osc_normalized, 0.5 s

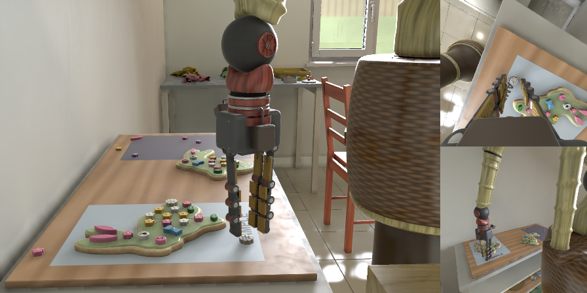R 314 435 51, 0 0 -100, 62 78 0, 32. Base. Camera 119 1092 353, 33 -91 -25, -94 -34 -1

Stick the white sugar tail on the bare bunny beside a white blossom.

[0.001, -0.002, -0.092, 0.000, -0.010, 0.007, 0.72, 0.000, 0.000, 0.000]
